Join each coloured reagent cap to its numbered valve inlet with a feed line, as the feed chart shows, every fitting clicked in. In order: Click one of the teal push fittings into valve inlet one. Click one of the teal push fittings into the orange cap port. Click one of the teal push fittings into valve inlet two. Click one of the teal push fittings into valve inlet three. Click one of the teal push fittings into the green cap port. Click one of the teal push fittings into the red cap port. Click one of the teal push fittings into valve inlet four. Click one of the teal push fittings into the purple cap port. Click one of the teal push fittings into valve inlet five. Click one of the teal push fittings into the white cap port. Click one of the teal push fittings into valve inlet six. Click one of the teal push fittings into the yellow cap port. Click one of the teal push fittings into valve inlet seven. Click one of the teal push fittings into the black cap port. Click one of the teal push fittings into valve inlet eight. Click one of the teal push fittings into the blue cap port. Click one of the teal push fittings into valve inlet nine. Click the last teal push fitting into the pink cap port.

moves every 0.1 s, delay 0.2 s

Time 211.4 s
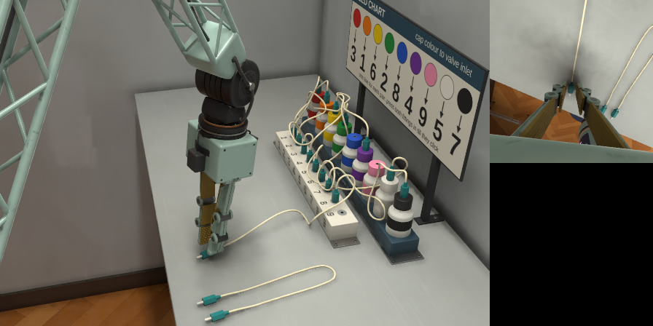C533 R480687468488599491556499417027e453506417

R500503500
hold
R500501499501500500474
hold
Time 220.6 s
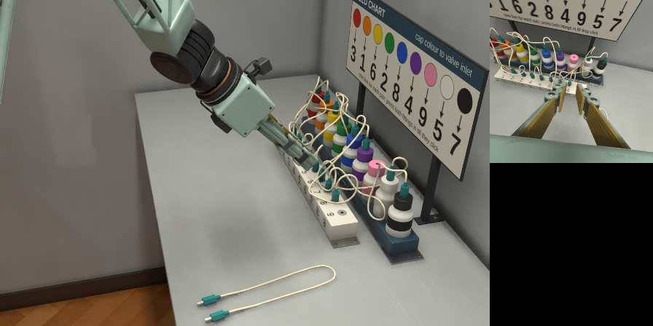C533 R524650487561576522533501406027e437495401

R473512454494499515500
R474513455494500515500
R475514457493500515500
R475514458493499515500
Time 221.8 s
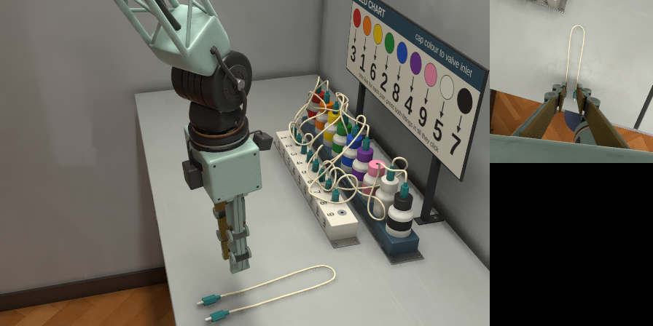C533 R492667433504600503539501408027e440488379

R495514493496500506500
R498507497
hold
hold
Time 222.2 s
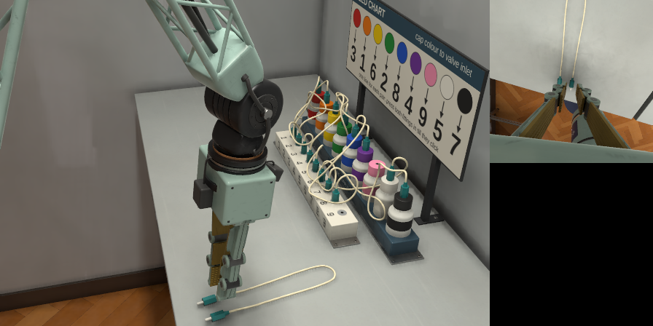C533 R488675426488599495541500409027e450493385

hold
R500512500
R501523500
R501530500
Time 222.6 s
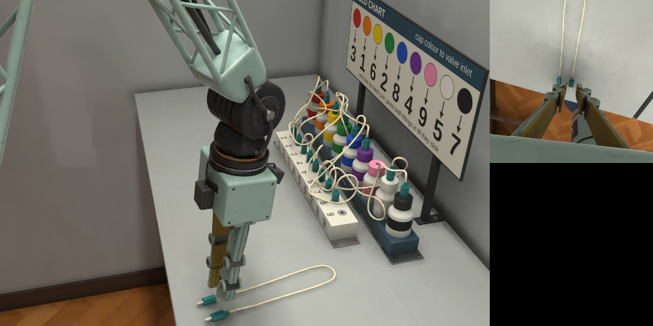C533 R488675426487599494540500408027e451493386

R500528499
R500523499
R501517500
R500508500
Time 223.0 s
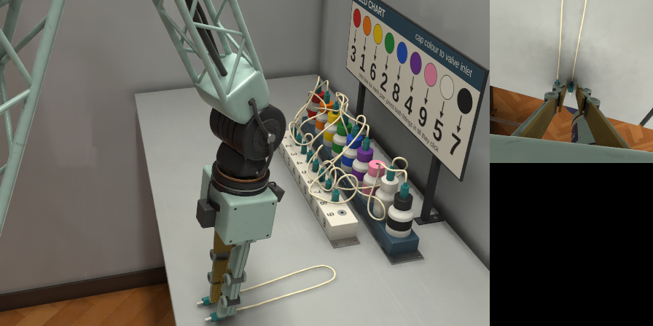C533 R488686426487599494540500409027e459498393

hold
R500501500501500500490
R500501500500500500474
hold
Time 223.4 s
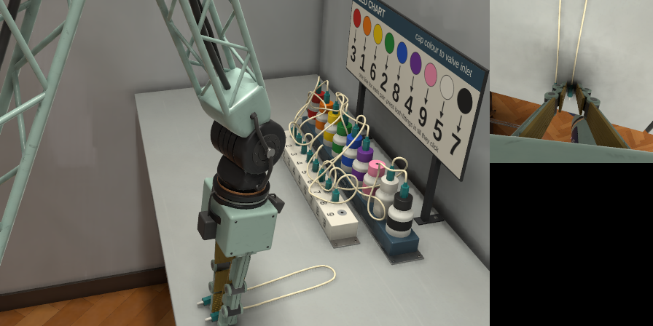C533 R488690426487599494540500408027e462500395

hold
hold
hold
hold
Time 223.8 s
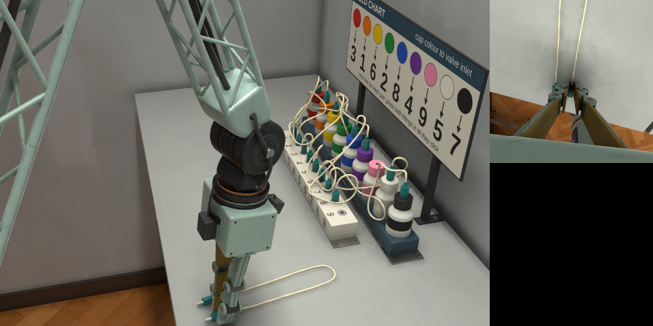C533 R488690426487599494540500408014e462500396

hold
R500491500500500499500
R501482501500500497500
R502476502500501491500
R506479505500501486500
R508481509500502483500
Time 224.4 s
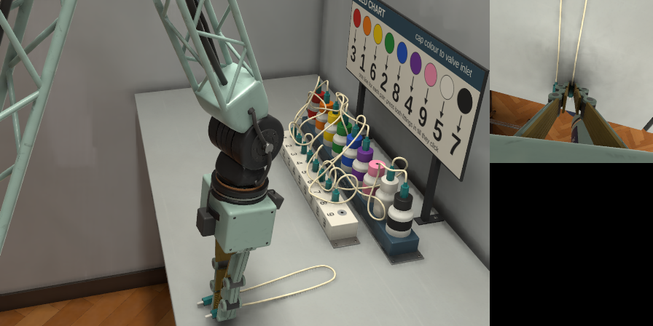C533 R488687426489599494540499408014e459498393

R511483512501502483500
R512485514502502484500
R514486515504501485500
R514487517504501486500
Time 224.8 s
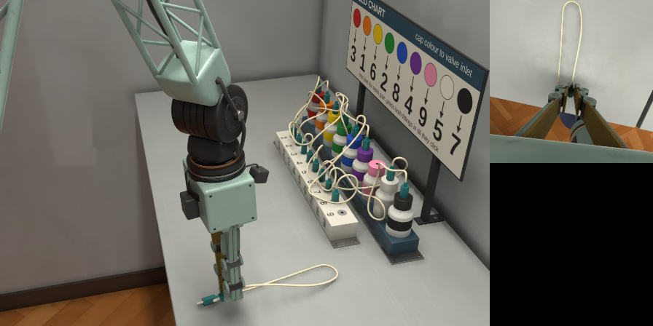C533 R491679429509599495537492407014e445492388

R514488517504501487500
R515489517504502487500
R516488517505501487500
R518489519505501487500
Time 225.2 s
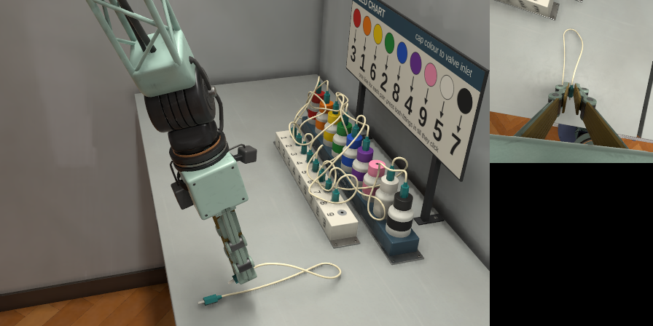C533 R497673435528596500533490406014e438490387

R519489520505501487500
R520490522505501486500
R521489524506501486500
R524489526507501485500
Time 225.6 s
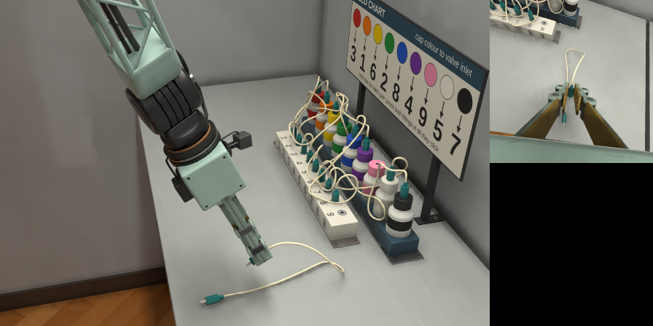C533 R504669443543590505530491405014e436490389

R527490529507500483500
R530490532508500481500
R531492535508500480500
R531493534508500480500
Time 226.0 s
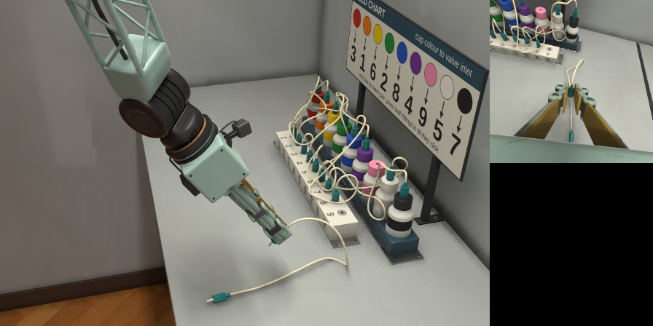C533 R513665453559580511527493404014e436493397

R530495533508500479500
R530498532508500479500
R528501531507500479500
R527503528506500479500
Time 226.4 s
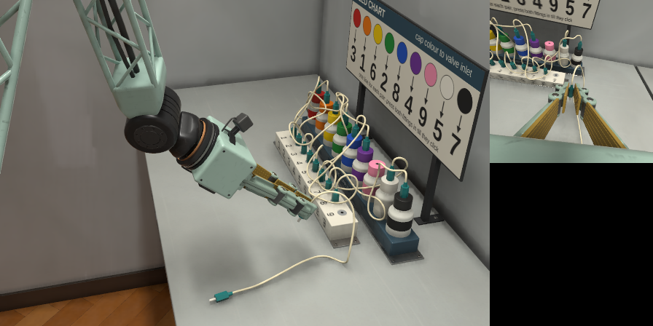C533 R525662467577562518525497403014e441501412

R524505525506500478500
R522508522506500479500
R519511519506500480500
R517515516505500481500
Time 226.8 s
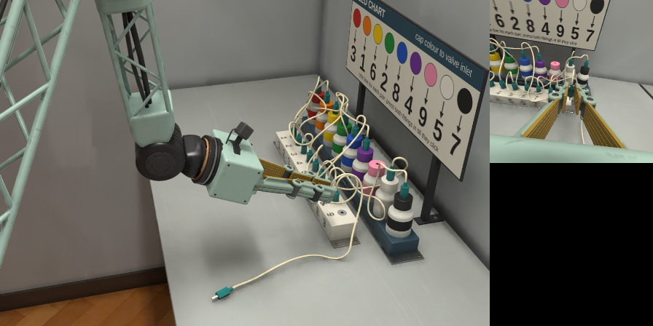C533 R536663479590538522524499403014e448516434

R514519512503500486500
R510521508
R506515503
hold
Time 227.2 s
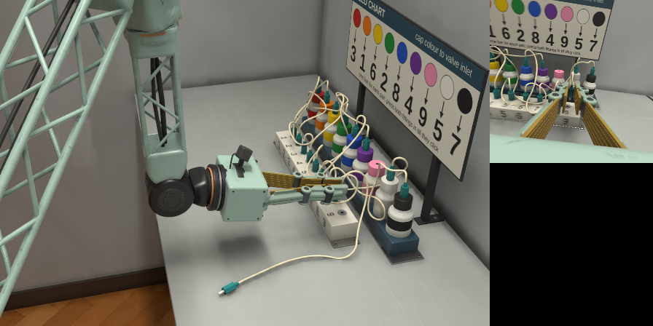C533 R543669486596516524524500403014e457537454

hold
hold
hold
hold
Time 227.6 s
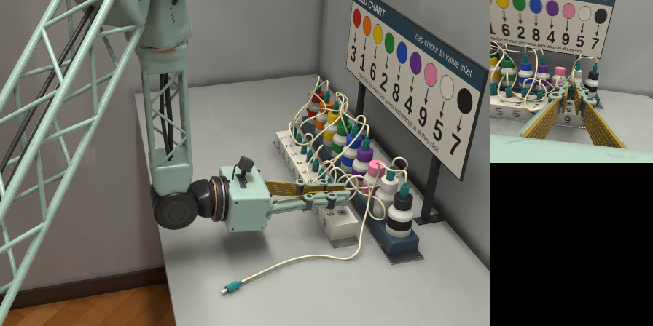C533 R544673487596514524524500403014e459543458

hold
R500506500500500499500
R500511500500500498500
R500512501
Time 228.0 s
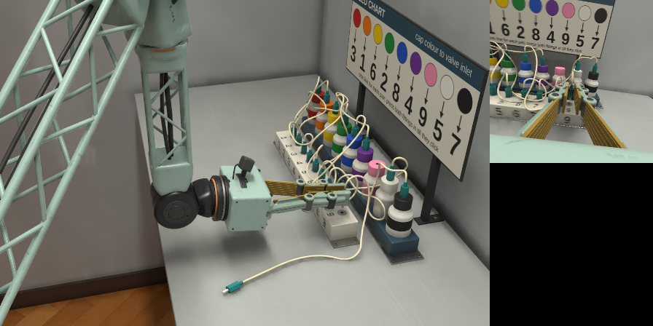C533 R544673487596514524524500403014e459543458

R500510500
hold
R501503500
hold
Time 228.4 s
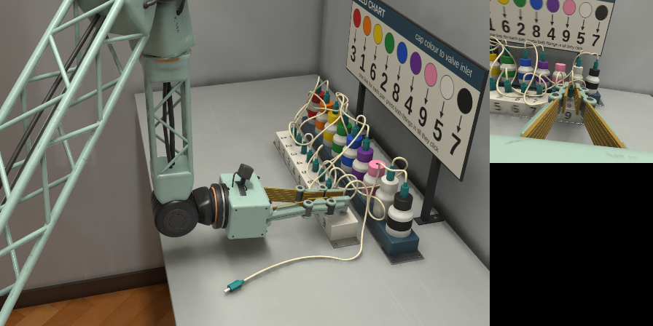C533 R544677487596512524524500403014e461548462

hold
R501505500
R501509500
R501512500
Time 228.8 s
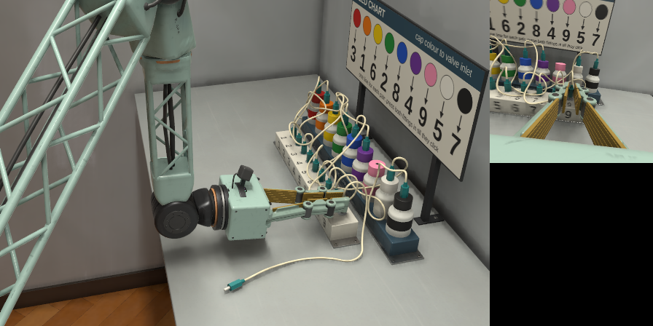C533 R544677487596512524524500403014e461549462

R501512500
R501511500
hold
R501503500
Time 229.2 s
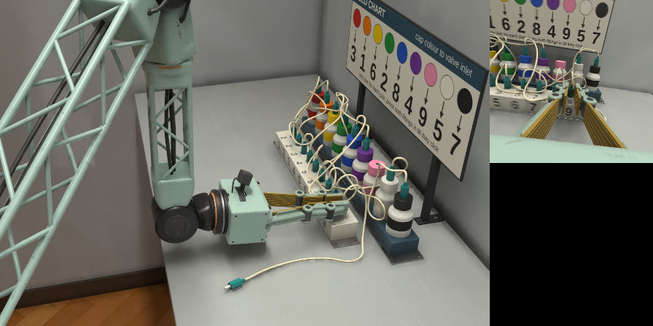C533 R544679487596511524524500403014e462552464

R501499500
R501498500
hold
R500500500
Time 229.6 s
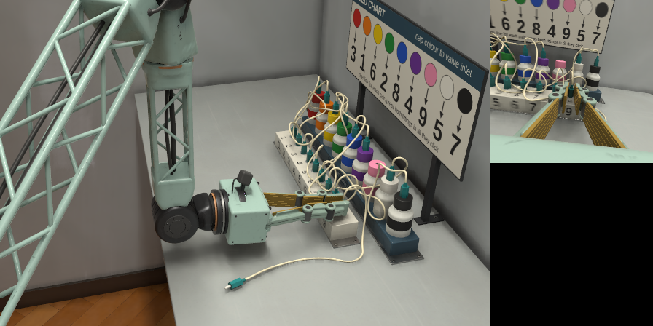C533 R544679487596512524524500403014e462551464

R500501500
hold
hold
R500501500500500500512
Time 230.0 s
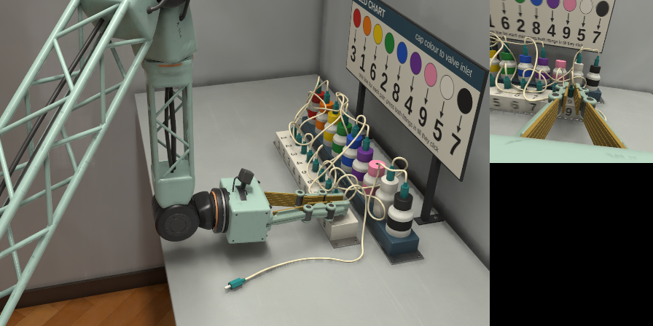C533 R544679487596512524524500403014e462551463

hold
hold
hold
hold
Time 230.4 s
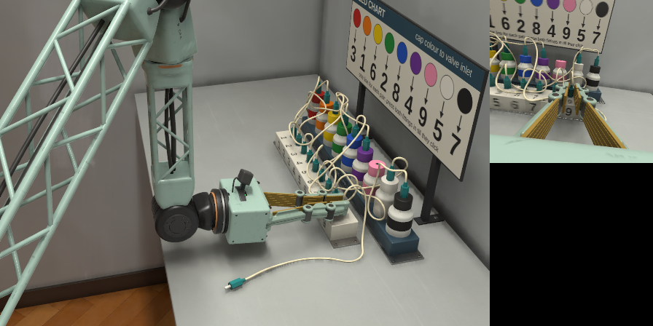C533 R544679487596512524524500403018e462551464

hold
R497497499500500501500
R492492498499501503500
R489487496498501507500
R490483495496502512500
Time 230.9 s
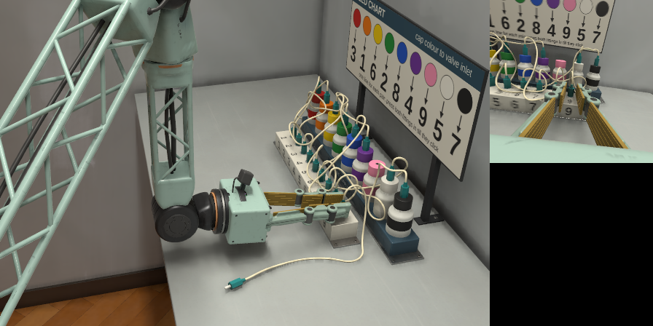C533 R544679487596512524524500403026e461550463

R491481493495503515500
R488481492493502517500
R486483490493502518500
R483483486492501519500
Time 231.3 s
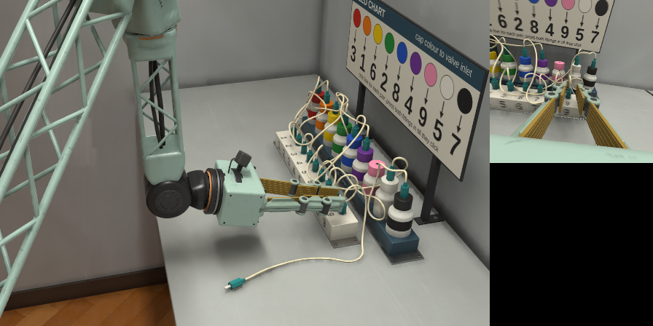C533 R540673484594525521522498402026e454534453

R480484484491501520500
R478486481490500520500
R476488480491499520500
R475491479491498520500
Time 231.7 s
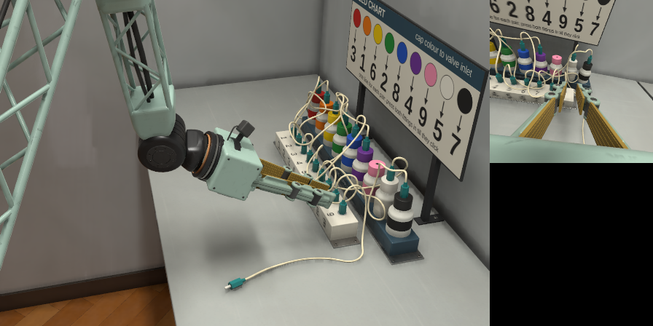C533 R533666479586549515521492403027e445513432

R474493478491498520500
R476496479492497519500
R477498480492497518500
R478499480493496517500
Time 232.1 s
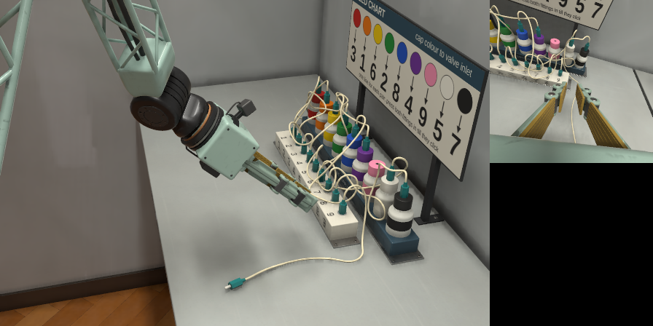C533 R523662470571570509527485405026e438499411

R480502482494496516500
R481503482494496515500
R482504483494497515500
R483505483494497516500
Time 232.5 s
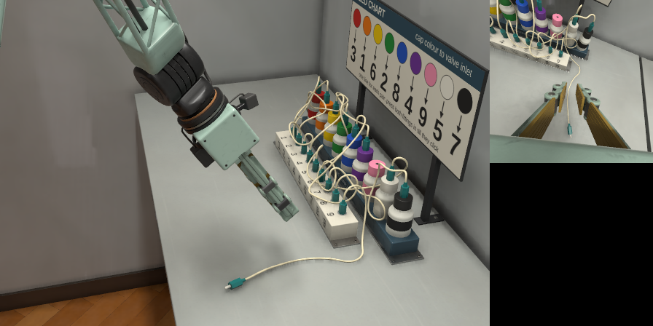C533 R513661463553584506536484408026e436493398

R483506483495496516500
R483508484495496516500
R483509484495496517500
R484511485495496518500
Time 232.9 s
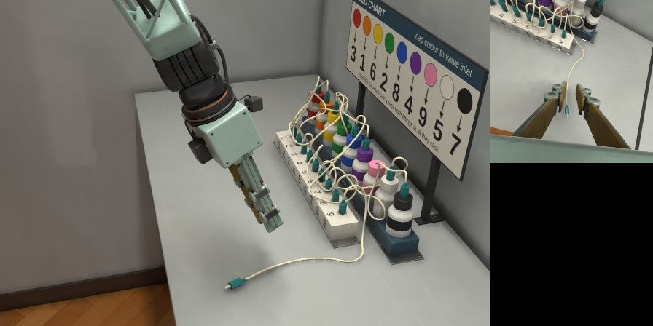C533 R506663456536593502544485412027e437491392

R484513485495496520500
R485515486495496521500
R488517489495496521500
R490518491496496518500
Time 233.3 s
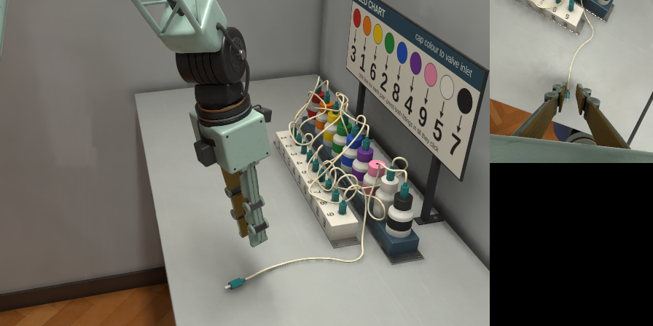C533 R499666450514599498552490415026e442492391

R493518494497498513500
R496515496498499508500
R499509498
hold
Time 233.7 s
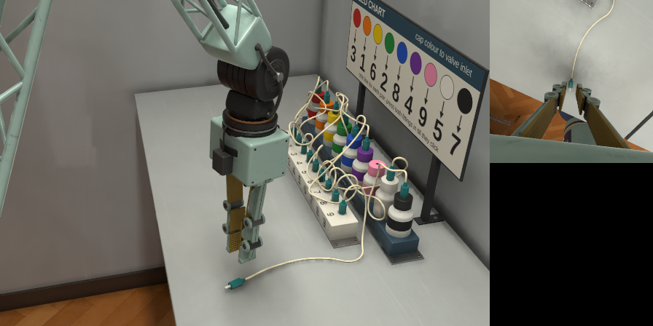C533 R495673447492599493558499419026e453497397

hold
hold
hold
hold
R499511500
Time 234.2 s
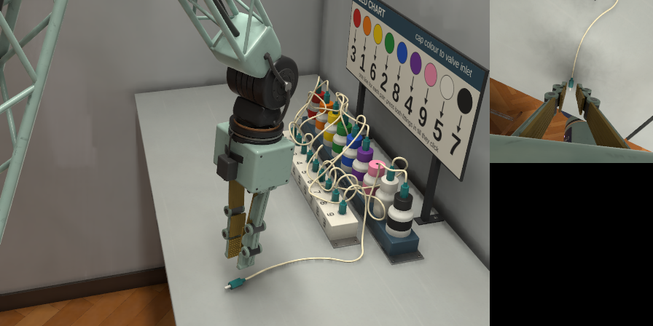C533 R495675446489599492558500419027e456499398

R499522500
R500530501500501500500
R500528500
R500524500
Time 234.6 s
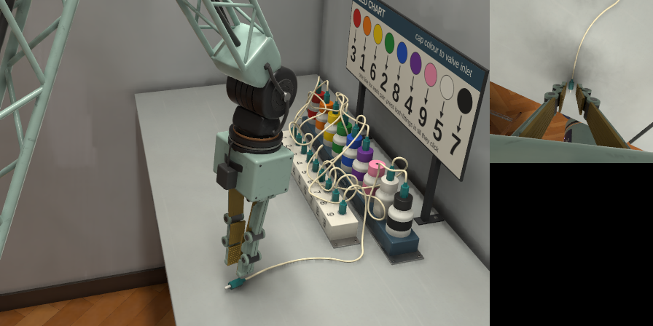C533 R495681446488599491558500419026e458501401

R500517500
R500509500
hold
hold
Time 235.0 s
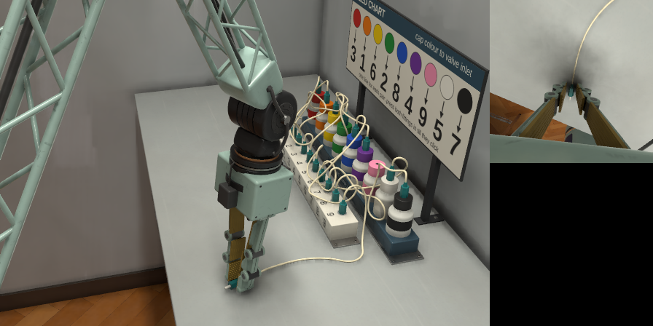C533 R495690446488599491558500418026e463506407

R500501500500500500490
R500501500500500500490
R500501500500500500490
R500500500500500500483
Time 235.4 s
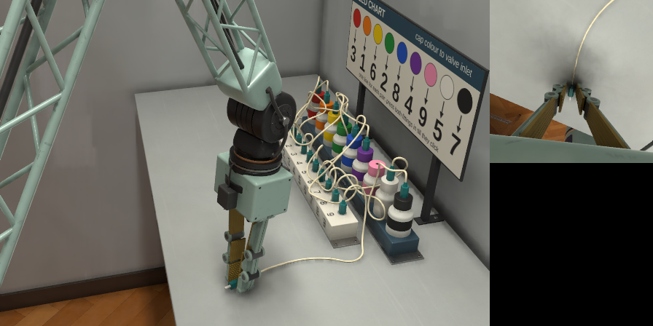C533 R495690446489599492558500418023e463506407

hold
hold
hold
hold
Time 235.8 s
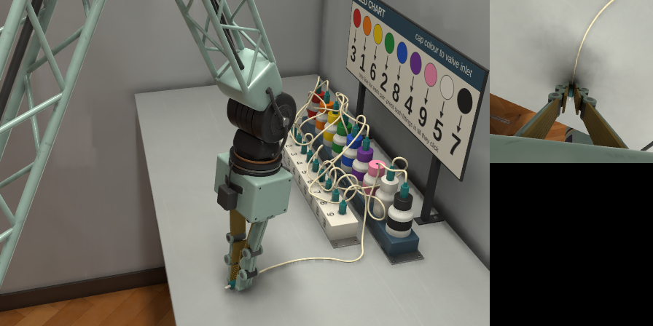C533 R495690446489599492558500418014e464506407

R501490500500500499500
R501479501501500498500
R503470503503502493500
R507469506505503487500
R511468508506504484500
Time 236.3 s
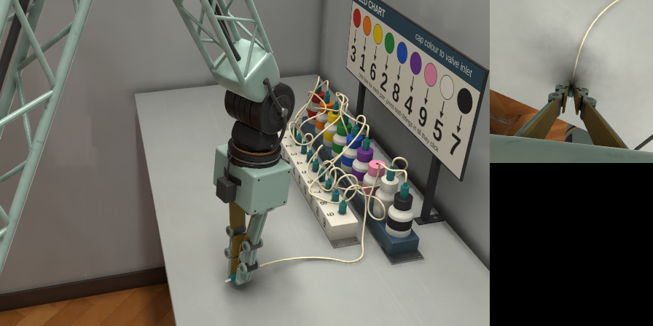C533 R495685447491599493557500418014e461503405

R515469512507504482500
R519471516506504482500
R521473518506505482500
R523475520506505483500
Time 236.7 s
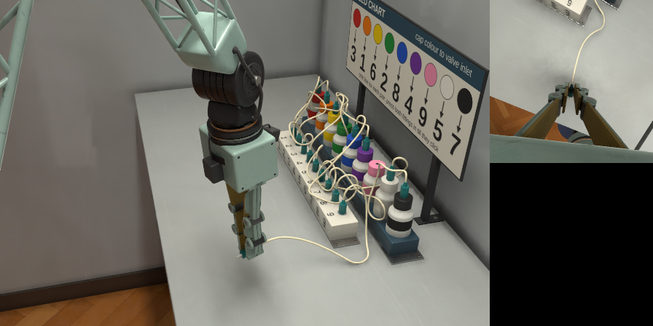C533 R500672451512599502552496415014e447494394

R523478520506504485500
R524480520506504485500
R525481521506504485500
R526481522506504485500
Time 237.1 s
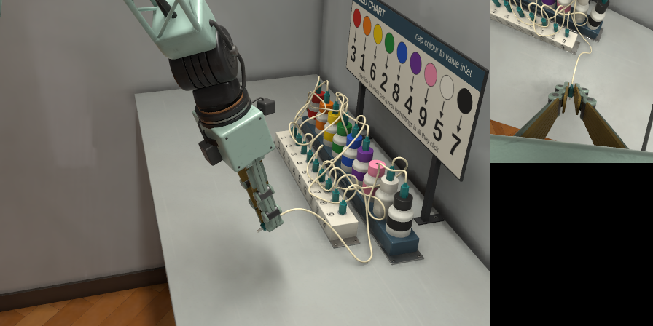C533 R509662458533594508545492411014e439491390

R527482523506503485500
R528483523506503485500
R530483525507504484500
R532484526507504483500
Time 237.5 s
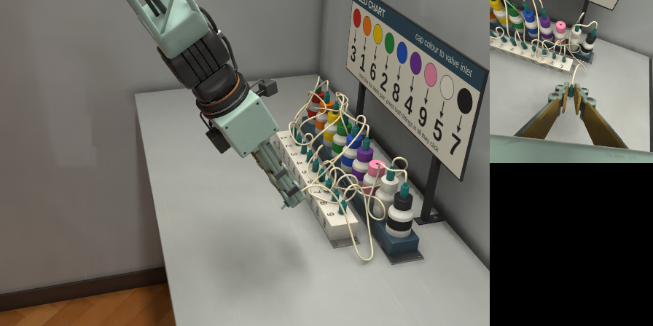C533 R520655467550586514539492408014e437491392

R534485529508503482500
R536486531508503481500
R537487531508503480500
R536489530508503480500
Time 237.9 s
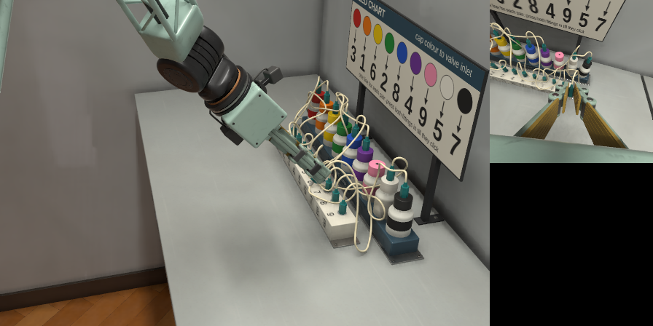C533 R533649478567572518532493406014e439494399

R534492529509502479500
R533495528509502479500
R531499526508501479500
R529502524507501479500
